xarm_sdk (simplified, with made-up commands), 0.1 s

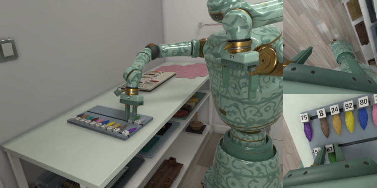R 628 -55 33, 19 16 -97, 64 -76 0, 29. L 337 333 250, -4 0 -100, 1 -100 0, 110. Base. Camera 769 889 490, -20 -92 -33, -96 25 -10
right.set_servo_cartesian([627.6, -55.3, 33.0, -179.9, -14.4, 40.1])
right.set_gripper_position(225)
left.set_servo_cartesian([336.6, 333.5, 250.4, -179.9, 2.1, 0.6])
left.set_gripper_position(850)
base.move(0.0, 0.0, 0.0)

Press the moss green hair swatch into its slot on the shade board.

right.set_servo_cartesian([627.2, -55.8, 32.2, -179.9, -14.4, 40.1])
left.set_servo_cartesian([336.4, 333.3, 250.5, -179.9, 2.1, 0.6])
